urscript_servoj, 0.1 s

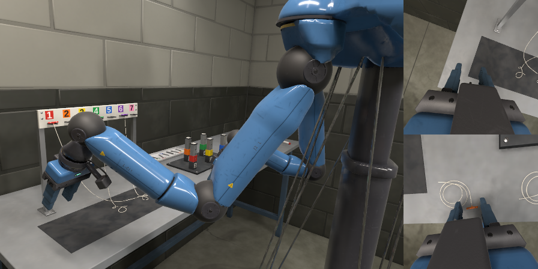R joints -16 -18 132 -10 -91 21, 393 -165 24, 42 -5 -91, -13 -99 0, 43. L joints 25 26 102 15 -101 -24, 611 404 147, 50 -4 -87, -9 -100 0, 43. Torso joints 644. Base. Camera 72 854 469, 34 -91 -22, -93 -36 5
servoj([-0.2763, -0.3152, 2.3097, -0.1670, -1.5876, 0.3733]) # right
rq_move(137) # right
servoj([0.4403, 0.4476, 1.7827, 0.2605, -1.7596, -0.4207]) # left
rq_move(139) # left
set_torso([0.644])
set_base([0.000, 0.000, 0.0000])

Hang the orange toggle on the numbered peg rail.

servoj([-0.2745, -0.3213, 2.2842, -0.1672, -1.5559, 0.3764]) # right
servoj([0.4408, 0.4470, 1.7840, 0.2612, -1.7601, -0.4206]) # left
set_base([0.000, 0.000, 0.0002])
